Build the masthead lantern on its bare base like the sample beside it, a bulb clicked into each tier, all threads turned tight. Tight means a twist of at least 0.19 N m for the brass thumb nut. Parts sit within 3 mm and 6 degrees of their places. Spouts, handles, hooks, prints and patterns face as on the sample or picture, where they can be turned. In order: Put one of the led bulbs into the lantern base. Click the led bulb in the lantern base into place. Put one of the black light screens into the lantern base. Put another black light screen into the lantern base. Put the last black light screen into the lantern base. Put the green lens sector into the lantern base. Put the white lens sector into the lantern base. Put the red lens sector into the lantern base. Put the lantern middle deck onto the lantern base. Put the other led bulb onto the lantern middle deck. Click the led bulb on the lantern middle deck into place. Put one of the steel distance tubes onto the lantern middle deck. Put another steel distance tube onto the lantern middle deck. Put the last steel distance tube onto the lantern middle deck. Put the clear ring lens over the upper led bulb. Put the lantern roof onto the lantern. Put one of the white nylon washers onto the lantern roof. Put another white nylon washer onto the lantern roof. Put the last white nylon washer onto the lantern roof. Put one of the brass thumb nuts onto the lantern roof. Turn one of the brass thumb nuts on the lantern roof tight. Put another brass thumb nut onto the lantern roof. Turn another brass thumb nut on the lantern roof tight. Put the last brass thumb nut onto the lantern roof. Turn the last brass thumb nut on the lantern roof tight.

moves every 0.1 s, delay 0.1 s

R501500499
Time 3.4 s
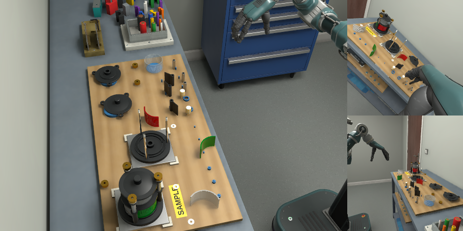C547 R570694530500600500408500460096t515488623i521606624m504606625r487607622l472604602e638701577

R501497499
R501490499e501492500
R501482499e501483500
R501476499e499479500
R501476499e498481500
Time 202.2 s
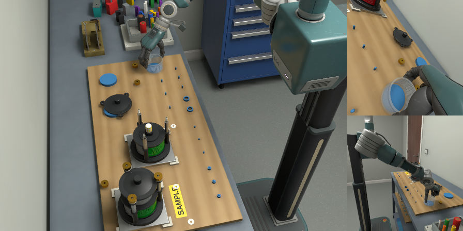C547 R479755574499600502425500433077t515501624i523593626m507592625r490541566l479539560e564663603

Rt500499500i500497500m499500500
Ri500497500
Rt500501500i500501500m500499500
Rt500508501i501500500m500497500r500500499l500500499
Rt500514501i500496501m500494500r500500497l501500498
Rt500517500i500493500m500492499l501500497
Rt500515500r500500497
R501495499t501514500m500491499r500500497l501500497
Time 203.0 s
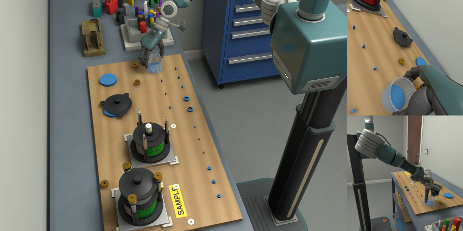C547 R479755574499600502425500433074t515503625i524592626m506592625r490540563l479539557e564663603

R501488499
R502479491i499494501m500492500r500500497l501501498
R502473477r500500497l500500498
R502471464
R502471455t500514500r500501497l500500498
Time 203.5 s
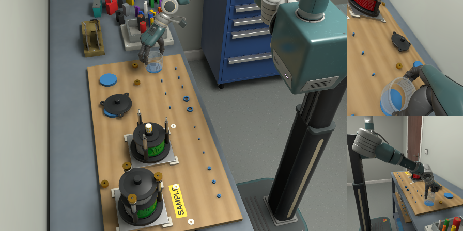C547 R479746568499600502425500434074t515503625i524592626m506592625r491540559l479539554e567662604

R501472452
R502473451
R502473451r499501499l500501499
R502473450
R502474450
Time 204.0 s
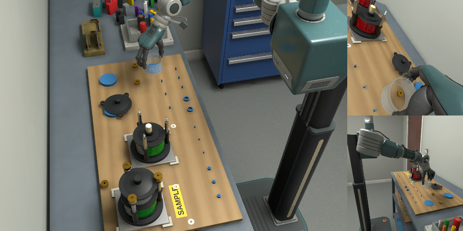C547 R479732542499600502425500433074t515503625i524592626m506592625r490541557l479540552e561662602

R502474451r500501499l500501499
R502475451
R502475450e468496487
R502476449e465494484
R501477449
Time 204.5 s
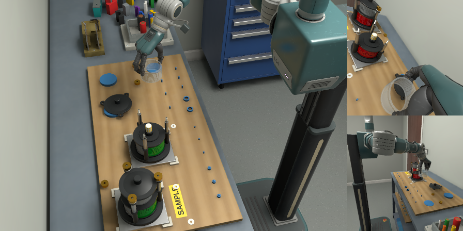C547 R479718516499600501425500434074t515503625i524592626m506592625r490542556l478541551e545661596

R502479449
R502480449
R502482448e463489469
R502485447e462487464
R502491446
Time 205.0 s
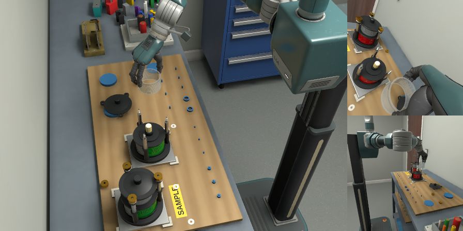C547 R479708488499600501425500434074t515503625i524592626m506592625r490542556l478541551e524657580

R502499446
R502513450
R502528458
R502539471e484517474
R502543483
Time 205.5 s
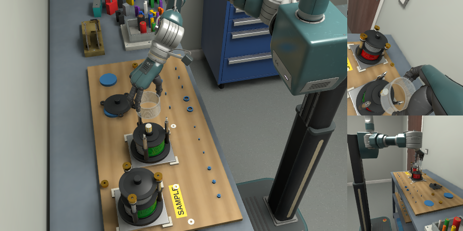C547 R479715463499600501425500433074t515503625i524592626m506592625r490542556l478541551e509661560

R502538492
R501528497
R501515499
R502506499
hold
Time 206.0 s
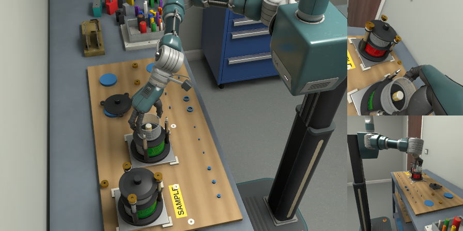C547 R479730460499600501425500433074t515503625i524592626m506592625r490542556l478541551e508668557

hold
R501499500
hold
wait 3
R501501500
R501503500
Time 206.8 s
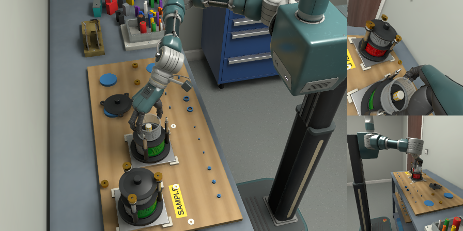C547 R479730460499600501425500433074t515503625i524592626m506592625r490542556l478541551e508668557

R501505500
R501505500
R501504500
R501504499
R501503499
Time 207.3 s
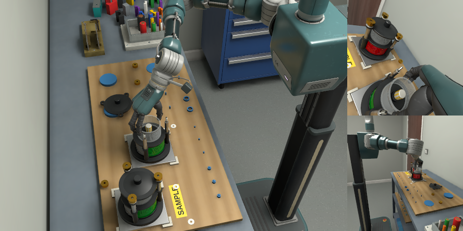C547 R479733460499600501425500433074t515503625i524592626m506592625r490542556l478541551e508670557

hold
R502500499
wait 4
Rt499513500l500501500
hold
hold
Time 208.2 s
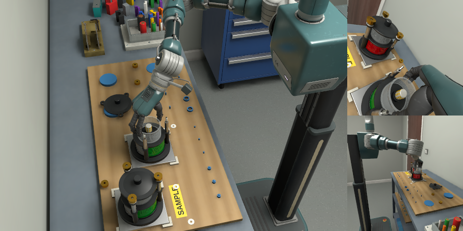C547 R479734460499600501425500433074t515503625i524592626m506592625r490542556l478542551e508670557

Rt500509500i500496500m500495500
Rt500502500i500499500m500499500
Rt501499500i500501500m500501500
R502500499t501499500i500502500m500502500
Rt500498500i500502500m500502500
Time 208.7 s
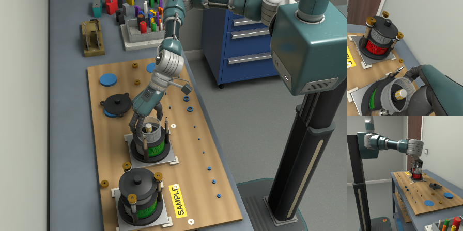C547 R479734460498600501425500433077t515501624i524593626m506593625r490543556l478542551e508670557

Rt500498500i500503500m500503500
Rt500494500i500505500m500506500r500499502l500499502
Rm500505500r500497503l500499503
Rr500498506l501498506
Rr500499504l500499504
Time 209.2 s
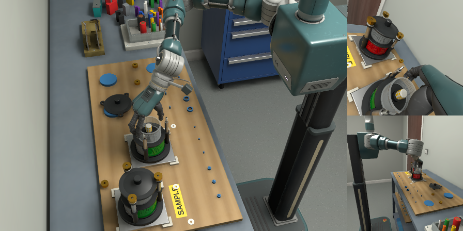C547 R479734460499600501425500433089t515495624i524599626m506599625r490540559l478541554e508670557

R501498499r500500503l500500502
R501493499r500500502l500500502
R501487499r500500502
R501480499r500500502e500488502
R501477499r500500502l501500501e500484503
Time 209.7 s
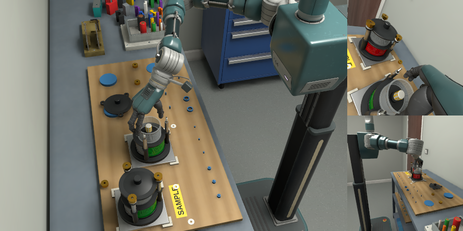C547 R479729460498600501425500433090t515494624i524599626m506599625r490540564l478540558e508668557

R502480499r500500502l501500501
R502487499r500500502
Rl500499501
R501498500
hold
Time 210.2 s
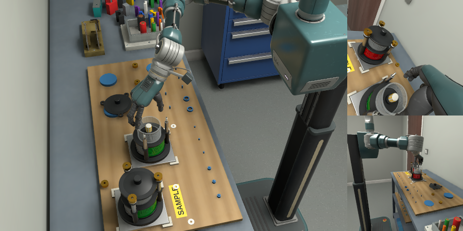C547 R479723460499600501425500433090t515494624i524599626m506599625r490540566l479539559e508664558

hold
R499498502500501500500t500504500i500497500m500496500
R496497506500504500500t500510500i500491500m500491500
R492500513500509501500t500512500i500489500m500488500
R490505518500512501500t500512500i500490500m500488500
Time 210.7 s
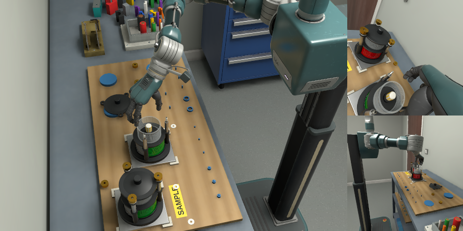C547 R477722463498600501421499438073t515503624i524591626m506591625r490540566l478539559e509664560

R487509523500515500500t500512500i500490500m500488500
R484511525500517500500t500512500i500489500m500488500
R484513526500518500500t500511500i500489500m500488500
R484515526500518500500t500508500i500494500m500495500e506505510
R484515526500518500500t500502500i500494500m500496500
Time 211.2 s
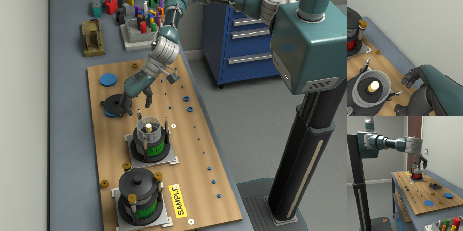C547 R469729477499600501406499465041t515519624i524576626m506574625r490540566l478539559e512667565

R484514526501517500500t500502500
R485514526501517500500t500502499i500496499m500496499
R484514526500518500500t500501500i500499500m500499500
R484514526500518500500
R484514527500517501500i500501500e503505503
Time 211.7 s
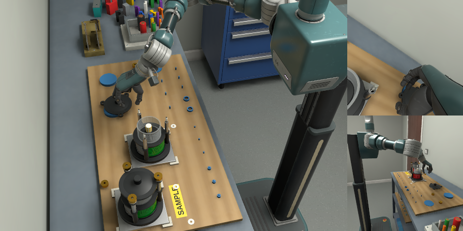C547 R460737492500600501400500497036t515521624i524572626m506572625r490540566l478539559e515671568

R484514526500517501500e502504502
R484514526500517500500e501505500
R484514526501518500500e500505499
R485514526501518500500
R486513523500516500500
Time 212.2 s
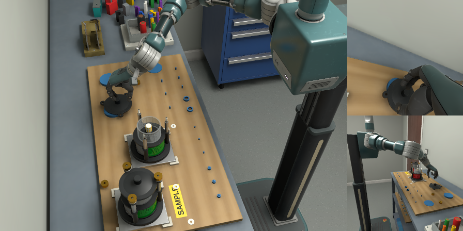C547 R451744505500600502403499526037t515521624i524572625m506572625r490540566l478539559e515673568

R488511521500514500500
R491508515500510500500
R495505510500506501500
R498501504501503501500
hold
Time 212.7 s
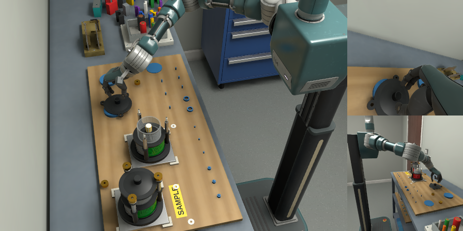C547 R446749514500600501410499544037t515521624i524572625m506572625r490540566l478539559e515676567

R501499499
R501499499500500500500
R501500499
R502503499
R502508499
R502511499
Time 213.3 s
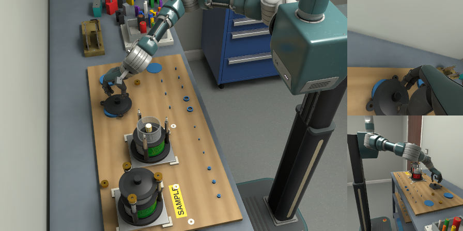C547 R446750514500600502411499545037t515521624i524572625m506572625r490540566l478539559e515677567

R502512499
R501511499
R501509500
hold
hold
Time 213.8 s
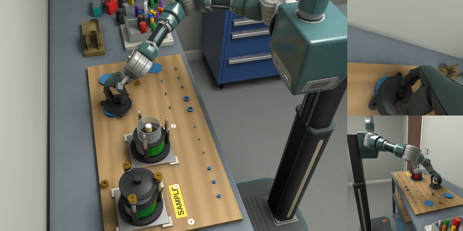C547 R446756514500600502411499545037t515521624i524572625m506572625r490540566l478539559e515679566

R501499499
hold
Rt500503500i500498500m500497500
Rt500506500i500495500m500495500
Rm500495500
Rt500505500i500495500m500495500
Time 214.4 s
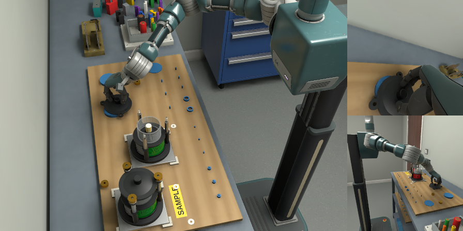C547 R446756514500600502411499545028t515525624i524568625m506568625r490540566l478539559e515679566

Rt500504500i500495500m500495500
Rt500504500i500495500m500495500
Rt500504500i500495500m500495500
Rt500504500i500495500m500495500
Rt499500500i500495500m500495500
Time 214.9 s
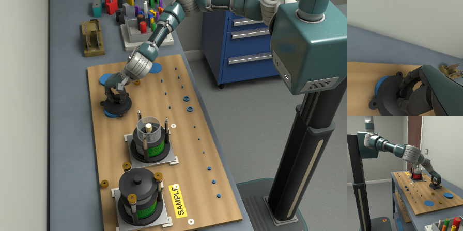C547 R446756514500600502411499545017t515530625i524562626m506561626r490540566l478539559e515679566

Rt500505499i499498500m500498499
Rt501513496i499496498m500496497r500501498l500500498
Rt502522493i498493497m500493496r500500497l501500497
R502498499t502521493i499492497m500492496
R502492499t502520493i498490497m500490496r500500497l501501497
R502484499500499500500r500500497e500492503
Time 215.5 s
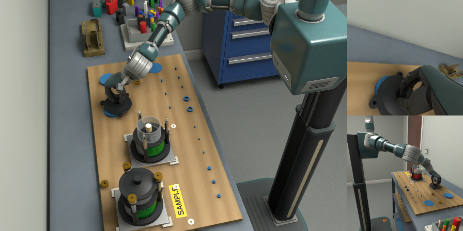C547 R446756514500600502411499545014t515532624i524561625m506560625r490540563l479539557e515679566

R503479496500493500500l501501498e501488506
R505477492500487500500r500500497l500500498e504487510
R507478490500484500500
R507479489500482500500r500501497l500500498
R508481489500481500500
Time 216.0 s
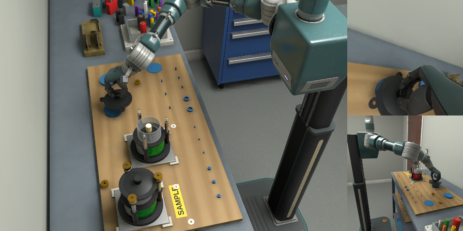C547 R448745511500600502404499527014t515532624i524562626m507560625r490540559l479540553e517673571

R508481489500481500500
R508482489500482500500r499501498l500501499
R507483489500482500500
R507483489500481500500
R508483489500481500500e505490507
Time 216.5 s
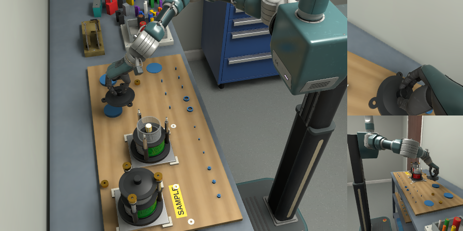C547 R451736506500600502400500493014t516532624i524562626m507560625r490542557l479541552e520669576

R507483489500481500500r500502499l500501499e504488506
R507484489499481500500
R508485489500482500500
R508484490500482500500
R508485489500481500500
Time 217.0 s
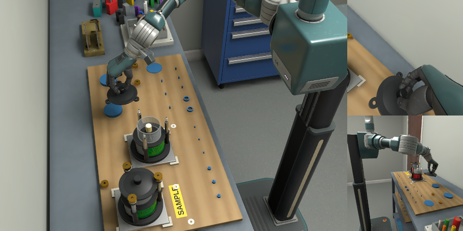C547 R454728500499600502409500459014t516532624i524562626m507560625r490543556l478542551e522664578

R507486489500481500500
R507487489500481500500
R508487489500481500500
R508487489500481500500
R508488489500482500500e497495498
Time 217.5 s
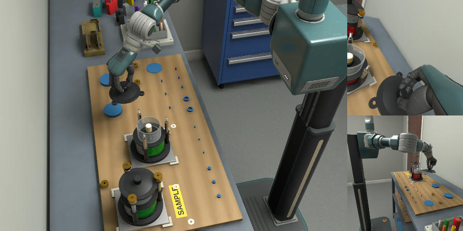C547 R457722495499600502426500433014t516532624i524562626m507560625r490543556l478542551e522663578

R508489489500482500500e497496498
R508490489500481500500e496499496
R508490489500481500500e495501495
R508491489500481500500e494501494
R508491489500481500500e494502493
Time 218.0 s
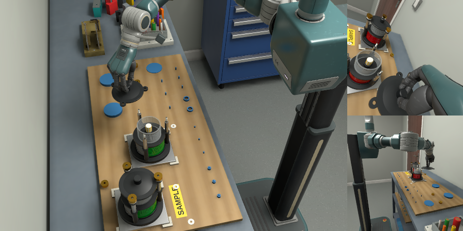C547 R461716489498600501456500410014t516532624i524562626m507560625r490543556l478542551e520661575

R508492489500481500500e492501491
R508493489500481500500
R507494489500481500500
R507494490500482500500
R508495490500482500500
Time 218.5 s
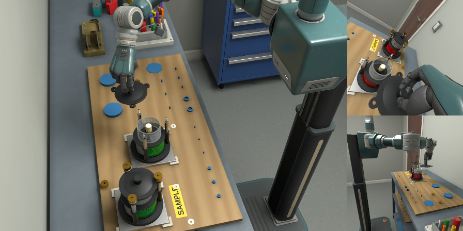C547 R464712483498600500490500400014t516532624i524562626m507560625r490543556l478542551e515662570

R508495489500481500500
R508497489500481500500
R508498489500481500500
R508498489500482500500
R508498489501482500500t501518494i499489496e490501482
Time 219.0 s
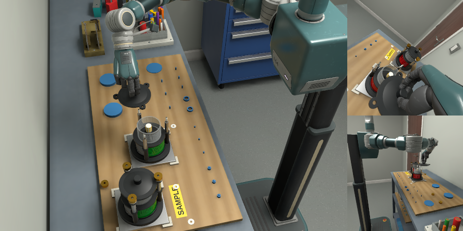C547 R468711478499600500525500403014t516532624i524562626m507560625r490543556l478542551e510664562

R508500489501481500500e490498481
R508501489500481500500
R507502489500482500500
R508503490500482500500
R508503489500482500500
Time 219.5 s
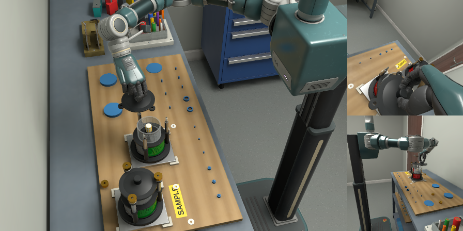C547 R471712473499600500556501417013t515532624i525561625m507560625r490543556l478542551e506665552

R508503489500481500500
R508503489501481500500
R508503489501482500500
R507503490500483500500e495499480
R505502494500489500500
